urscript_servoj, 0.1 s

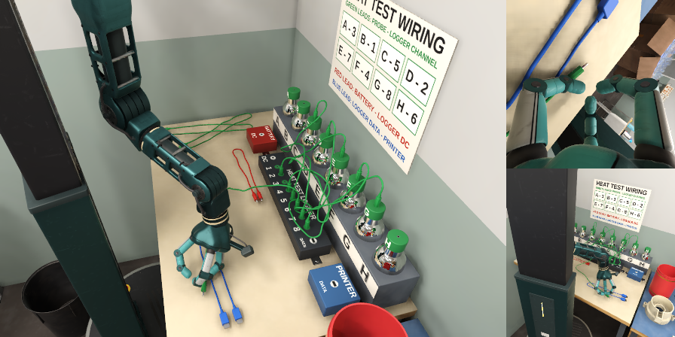R joints 67 -11 85 -5 -62 103, 76 -263 30, -61 -30 -73, -76 -1 65, 20, tips 0 -18 137, 16 9 136, -16 9 137. Torso joints 837. Base. Camera -55 -745 797, 39 65 -65, 86 -51 1
servoj([1.1633, -0.1900, 1.4836, -0.0802, -1.0804, 1.7991])
rq_move(221)
set_thumb([0.000, -0.018, 0.137])
set_index([0.016, 0.009, 0.136])
set_middle([-0.016, 0.009, 0.137])
set_torso([0.837])
set_base([0.000, 0.000, 0.0000])

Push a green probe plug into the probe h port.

servoj([1.1439, -0.1712, 1.4548, -0.0819, -1.0716, 1.8189])
rq_move(220)
set_middle([-0.017, 0.010, 0.137])
set_base([0.000, 0.000, -0.0002])
